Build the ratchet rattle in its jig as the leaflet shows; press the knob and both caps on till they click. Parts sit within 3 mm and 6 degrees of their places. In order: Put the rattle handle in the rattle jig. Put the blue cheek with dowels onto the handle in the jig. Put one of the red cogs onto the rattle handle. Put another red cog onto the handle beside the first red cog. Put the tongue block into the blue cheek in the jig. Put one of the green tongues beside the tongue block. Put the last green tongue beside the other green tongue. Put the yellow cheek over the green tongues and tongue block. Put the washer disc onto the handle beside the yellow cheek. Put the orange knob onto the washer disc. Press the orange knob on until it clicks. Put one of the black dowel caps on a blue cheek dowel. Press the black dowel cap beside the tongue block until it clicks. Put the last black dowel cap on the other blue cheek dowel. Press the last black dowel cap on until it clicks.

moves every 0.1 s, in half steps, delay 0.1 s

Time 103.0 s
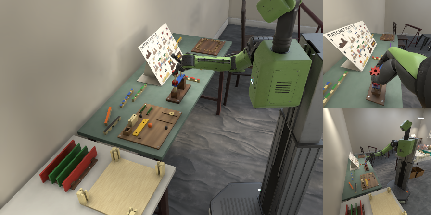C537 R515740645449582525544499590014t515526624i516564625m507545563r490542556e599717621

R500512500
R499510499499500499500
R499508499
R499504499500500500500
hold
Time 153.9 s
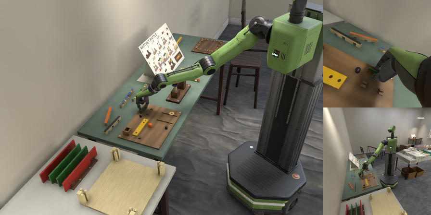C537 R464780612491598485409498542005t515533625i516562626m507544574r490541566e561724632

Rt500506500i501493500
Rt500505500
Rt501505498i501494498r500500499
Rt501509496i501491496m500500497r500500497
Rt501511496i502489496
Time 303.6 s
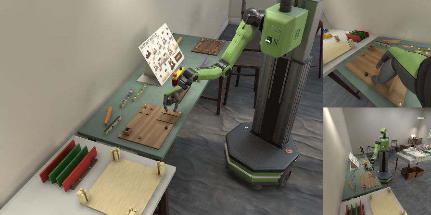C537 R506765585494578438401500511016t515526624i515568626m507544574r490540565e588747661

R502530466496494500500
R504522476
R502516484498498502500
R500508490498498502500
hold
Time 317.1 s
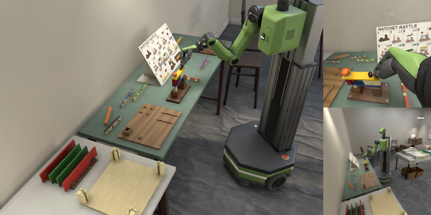C537 R527741672461576448417496556000t515541624i517550625m506544571r490540563e613756713

R498518501t501507497i501493497m500500497
R498520501501500497500t500508497i500492497m500500499r500501499
R498520501t500509497i501490497
Rt500510497i501489496m500500501
Rt501511496i502488495r500500501
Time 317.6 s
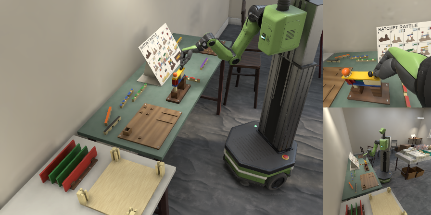C537 R527742672461576448417496556000t516541624i517551625m506544569r490541561e614756714

R498520501t500512495i501487495
Rt500514495i502486495
Rt500515494i502486494
Rt501517494i503484494r500500499
Rt501517493i503483492m500500499
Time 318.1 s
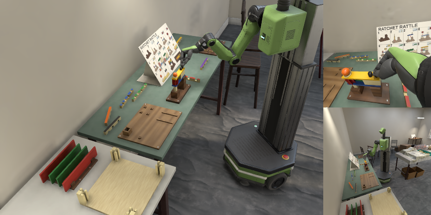C537 R527742672461576447417496556000t516541624i517550625m506544569r490541562e614756714

R498514501t501519493i503482492
R498506501t502520492i504480491
R498502501
R500496500t501521491i503479490
Rt501512495i502488495m500500501r500500501
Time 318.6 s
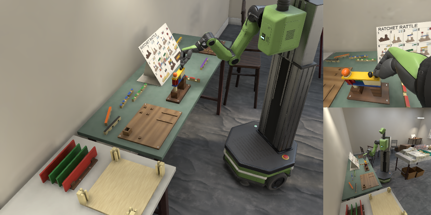C537 R527741672462576448417496556000t516542624i517549625m506544568r490541561e613756713

R500500500500500500500t500497499i499505500m500500504r500499503
Rt500486500i497517500m500500506r500499505
Rt500486500
hold
hold
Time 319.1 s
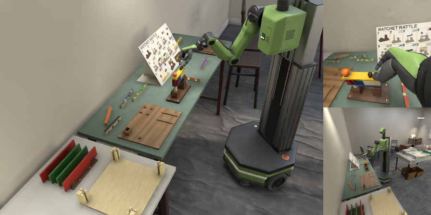C537 R527741672462577448417497556009t515530624i515564625m506544574r490540566e612756713

Ri500502500
R499504498
R499512498
R500518500
R500520500
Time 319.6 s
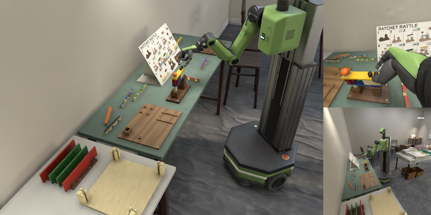C537 R527742672462577448417497556014t515527624i515566625m506544575r490540566e613756713

R500516500500500500500
R500510500
hold
R500504500500500500500
hold
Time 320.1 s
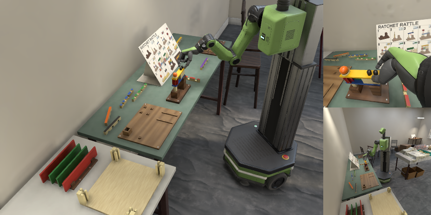C537 R527745672462576448417497556014t515527624i515567625m506544575r490540566e615757714

Rt500504500i500497500
Rt500505500i500496500
hold
Rt500504500i500496500
Rt500503500i500496500
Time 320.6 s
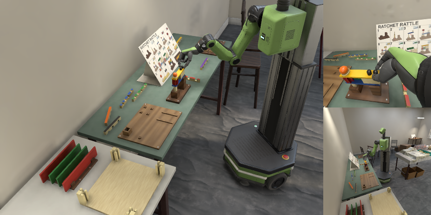C537 R527745672462577448417497556007t515531624i515563625m506544574r490540566e615757714

Rt500503500i500496500
Rt500499500i501496500
Rt500502499i500498499
R501502497t501507498i501494498m500500497r500500498
Rt501510497i501494497r500500497
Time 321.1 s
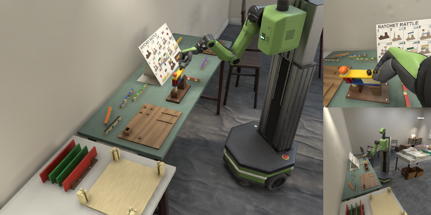C537 R527745672462576448417497556005t515532624i516560625m506544574r490540566e615757714

Rm500500497
Ri501493498m500500497r500500497
Rt501507498m500500497r500500497
R500502500m500500497
Rm500500497r500500497
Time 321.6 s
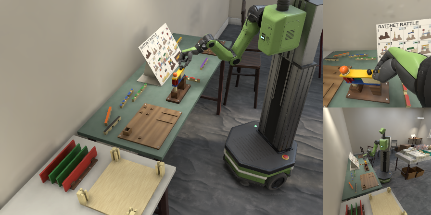C537 R527745672462576448417497556003t515534624i516560625m506544570r490540562e615757714

hold
R500500500m500500497r500501497
R500498500
R499496498m500500497
Rm500500497r500501499
hold
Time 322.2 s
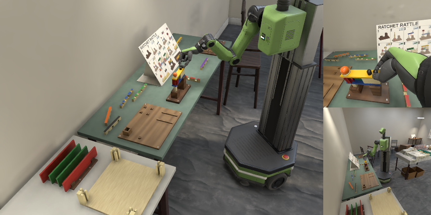C537 R527744672462576448417497556003t515534624i516560625m507544565r490541557e614757714

hold
Rm500501499r499501499
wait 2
R502504499
hold
R500506500
R500506500
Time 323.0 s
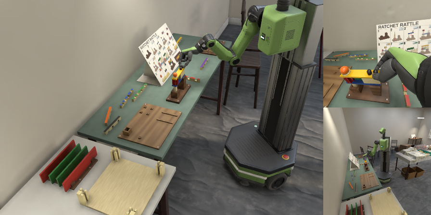C537 R527744672462576448417497556004t515534624i516560625m507545562r489543556e615757714

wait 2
Ri501493498
Rt500503499i500497499
Rt500499500i500501500
Rt500498500i500502500
Rt500497500i500503500
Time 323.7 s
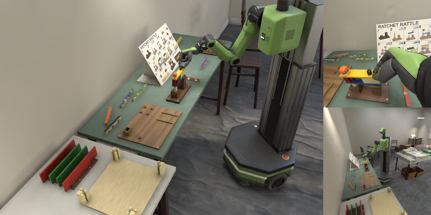C537 R527745672462576448417497556004t515533624i516560625m507545562r489543556e615757714

Rt500496500i499504500
Rt500495500i499505500m500499503r500499503
Ri499505500m500499504r501498506
Ri500503500m500499508r501497507
Rt500498500m500500505r500499506
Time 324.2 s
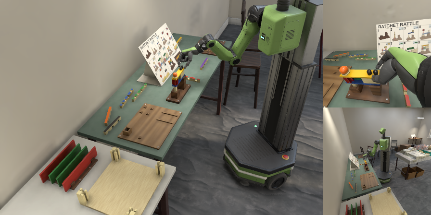C537 R527745672462576448417497556013t515527624i515566625m507544565r490542559e615757714

Rr500500504
R503490503t500499501m500500502r500500503
R507468508503502501500t500498501i500502500
R509448507503504501500t500490500i500510500m499500502r500500501
R512436504t500484500i500516500m499500502
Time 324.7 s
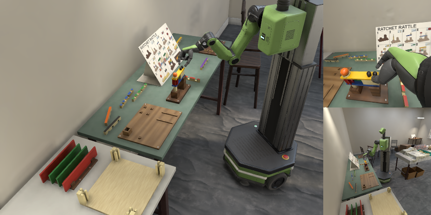C537 R528740673461577449418496557017t515525625i515569625m507544571r490540566e613756714

R519434495m500500502
R528442483497498499500m500500503
R529452476497494499500m500500502
R527462476497494499500
R521472483497496499500
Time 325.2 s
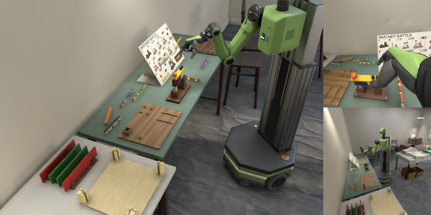C537 R533725670461576448417497556039t515510624i515584625m506544574r490540566e603753707

R515482488497496499500
R508490493
hold
R501502497
hold
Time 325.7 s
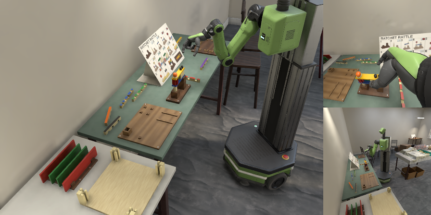C537 R537720667463576446416498554040t514509624i515584625m506544574r490540566e600752702

hold
hold
hold
hold
hold
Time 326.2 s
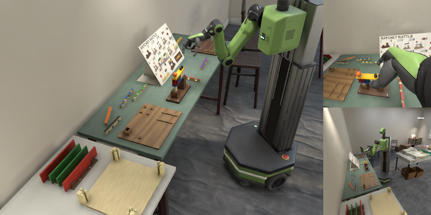C537 R537720667463576446416498554040t514509624i515584625m506544574r490540566e600752702

hold
hold
hold
hold
hold
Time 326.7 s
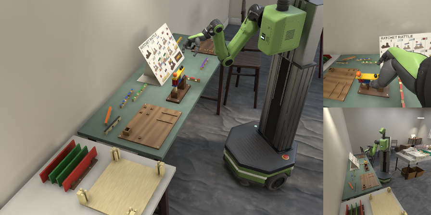C537 R537720667464576446416498554040t514509624i515584625m506544574r490540566e600752702

done
